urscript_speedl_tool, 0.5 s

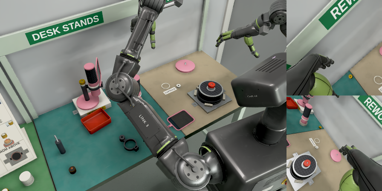R 364 608 845, 0 100 -1, -83 1 56, 96, tips 15 -36 107, 21 129 107, 4 130 109, -13 130 105, -30 123 86. L -7 534 859, 0 100 0, 38 0 -93, 96, tips 15 12 123, 21 -106 124, 4 -106 125, -13 -107 122, -28 -104 102. Base. Camera 1647, -3 71 71, 100 4 0

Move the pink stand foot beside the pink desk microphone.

speedl(in_tool([-0.041, 0.126, 0.090, 0.01, -0.01, 0.64]), a=5) # right
rq_move(0) # right
set_thumb([0.000, 0.012, 0.010]) # right
set_index([0.000, -0.019, 0.012]) # right
set_middle([0.000, -0.015, 0.011]) # right
set_ring([0.000, -0.013, 0.010]) # right
set_little([0.003, -0.013, 0.012]) # right
speedl(in_tool([0.000, -0.001, 0.000, 0.00, 0.00, 0.00]), a=5) # left
rq_move(0) # left
set_thumb([0.000, 0.000, 0.000]) # left
set_index([0.000, 0.000, 0.000]) # left
set_middle([0.000, 0.000, 0.000]) # left
set_ring([0.000, 0.000, 0.000]) # left
set_little([0.000, 0.000, 0.000]) # left
set_base([0.000, 0.000, 0.000])
